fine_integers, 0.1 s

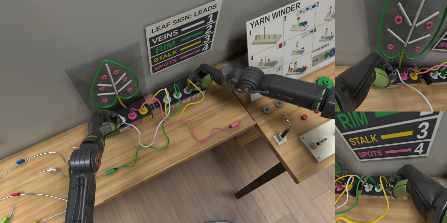R 668 -141 65, 13 69 -71, 98 -21 -2, 0, tips 16 37 124, 18 59 126, 7 45 63, -10 43 56, -22 42 51. L 666 137 61, 16 -70 -70, -98 -21 -2, 0, tips 17 -36 124, 18 -58 125, 7 -45 63, -10 -43 56, -22 -42 51. Base. Camera 265 149 858, 40 -19 -90, -45 -89 -1
66756,-14073,6469,-19638,-15752,-7937,0,1627,3695,12411,1847,5880,12589,662,4453,6318,-977,4260,5631,-2185,4202,5083,66611,13694,6146,19572,-15977,8433,40,1685,-3634,12374,1779,-5833,12486,669,-4513,6295,-992,-4297,5627,-2180,-4188,5137,0,0,0

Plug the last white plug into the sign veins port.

66589,-14054,5558,-19693,-15757,-7740,0,1778,6194,11340,2010,3272,11366,660,4455,6308,-985,4267,5621,-2151,4209,5072,66477,13668,5134,19636,-15973,8224,0,1788,-5986,11397,1995,-3583,11429,667,-4516,6287,-1000,-4311,5595,-2137,-4174,5163,3,1,0
